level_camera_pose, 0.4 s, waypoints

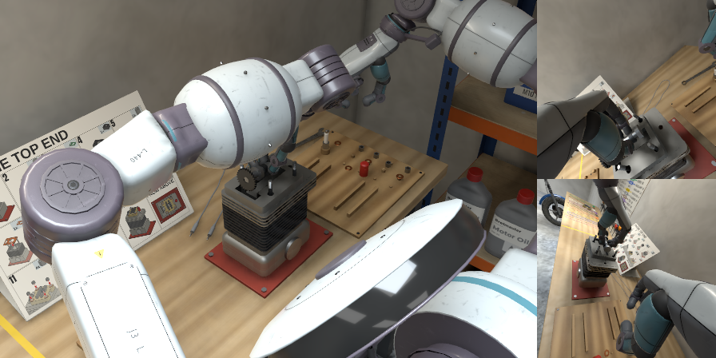R 178 737 1115, -1 100 1, -99 -1 -15, 13, tips 24 34 133, 26 82 135, 9 54 93. L -12 732 914, -9 99 -11, 74 -1 -67, 11, tips 22 -45 152, 29 -75 154, 6 -77 154. Base. Camera 1786, -1 65 76, 100 1 0
R544684529499600501401499485013t500500500i500500500m500500500 L497683479491599489574499433011t500500500i500500500m500500500 B500500500

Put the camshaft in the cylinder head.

R544684529499600501401499485014t500499500i500501500 L497684479490599489573499431000t504475490i500518493m501510496
